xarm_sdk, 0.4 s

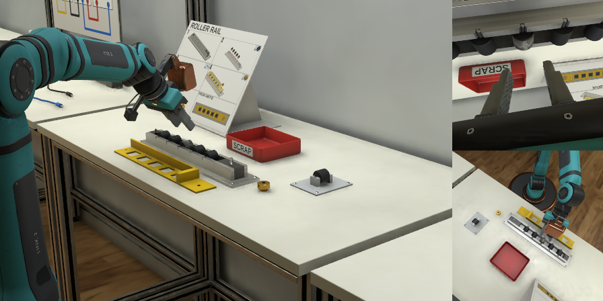R 691 2 95, 60 -23 -77, 36 93 0, 40. Camera -916 -833 602, 87 39 -31, 40 -92 -3
arm.set_servo_cartesian([691.4, 1.7, 94.8, 179.7, 39.9, 158.8])
arm.set_gripper_position(311)

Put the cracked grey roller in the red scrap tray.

arm.set_servo_cartesian([698.2, 1.6, 81.9, 179.7, 40.3, 149.3])
